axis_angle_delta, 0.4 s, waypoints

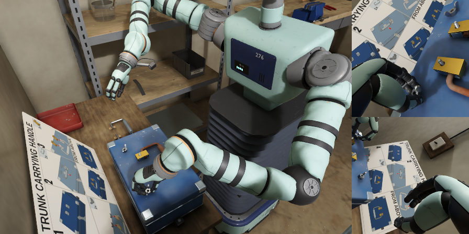R 538 -213 236, 42 3 -91, 74 57 36, 29, tips 13 19 105, 18 60 105, 3 60 105. L 600 104 123, 0 0 -100, -86 51 0, 8, tips 13 -29 104, 20 -49 105, 6 -51 105. Base. Camera 729 442 690, -42 -63 -65, -82 57 -2

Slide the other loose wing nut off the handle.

right position: 0.0 0.0 0.0; rotation: 0.80 -0.60 0.00 0.3; gripper: 2.9; thumb: 0.0 0.0 0.0; index: 0.0 0.0 0.0
left position: 0.0 0.0 -0.2; rotation: -0.42 -0.75 0.51 0.1; gripper: 1.3; thumb: 0.0 0.3 0.0; index: 0.0 -0.3 0.0; middle: 0.0 -0.2 0.0
base: 0.0 0.0 0.0
